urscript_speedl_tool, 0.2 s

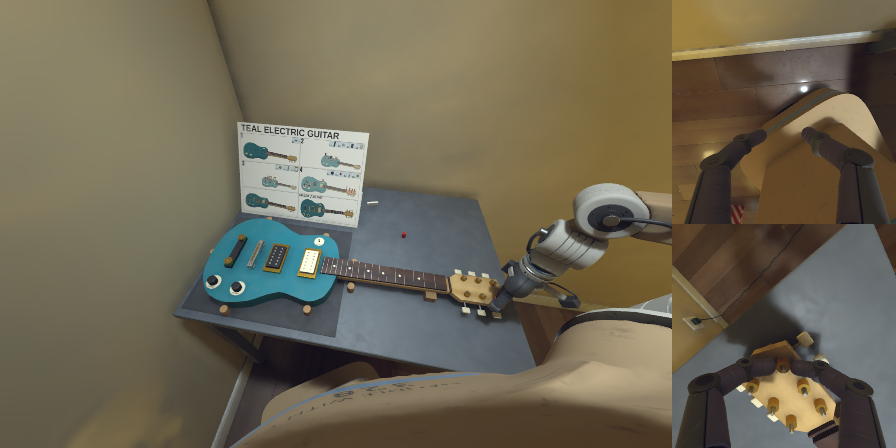R 399 546 227, 1 100 0, -77 1 -64, 14, tips 0 -16 129, 0 14 130. L -322 916 -163, 0 100 0, 22 0 98, 40, tips 0 28 146, 0 -28 147. Base. Head -20 49. Camera 1347, 0 75 66, 100 0 0

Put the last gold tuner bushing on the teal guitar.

speedl(in_tool([0.000, 0.000, 0.000, 0.00, 0.00, 0.00]), a=5) # right
rq_move(216) # right
set_thumb([0.000, 0.000, 0.000]) # right
set_index([0.000, 0.000, 0.000]) # right
speedl(in_tool([0.000, 0.000, 0.000, 0.00, 0.00, 0.00]), a=5) # left
rq_move(174) # left
set_thumb([0.000, 0.000, 0.000]) # left
set_index([0.000, 0.000, 0.000]) # left
set_base([0.000, 0.000, 0.00])
set_head([0.00, 0.00])
